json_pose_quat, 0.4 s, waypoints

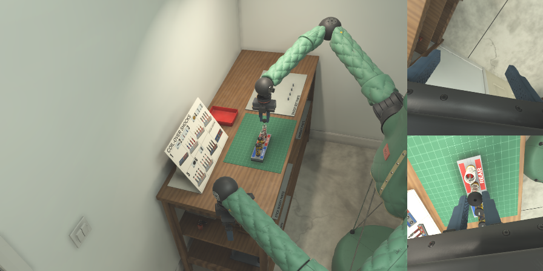R 628 -404 169, 0 0 -100, -95 33 0, 24. L 821 257 231, 0 0 -100, 0 100 0, 110. Base. Camera 755 1018 1395, 10 -73 -67, -99 -3 -12
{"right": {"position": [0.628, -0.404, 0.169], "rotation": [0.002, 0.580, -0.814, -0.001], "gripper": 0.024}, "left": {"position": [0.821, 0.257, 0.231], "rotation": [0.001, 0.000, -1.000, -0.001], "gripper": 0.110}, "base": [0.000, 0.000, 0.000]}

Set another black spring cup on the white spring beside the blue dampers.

{"right": {"position": [0.643, -0.380, 0.168], "rotation": [0.001, 0.580, -0.815, -0.002], "gripper": 0.001}, "left": {"position": [0.821, 0.257, 0.230], "rotation": [0.000, 0.000, -1.000, -0.001]}}
